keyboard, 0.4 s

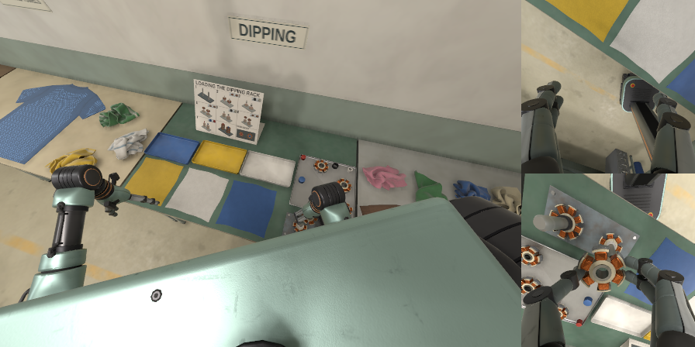R 191 697 184, 0 100 0, -97 0 -24, 55, tips 0 -42 145, 12 30 147, -12 30 146. L -477 641 209, 0 100 0, 97 0 23, 126, tips 0 75 145, 12 -74 147, -12 -74 147. Base. Camera 874, 0 88 48, 100 0 0

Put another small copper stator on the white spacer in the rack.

R> a11 f10 s7 x15
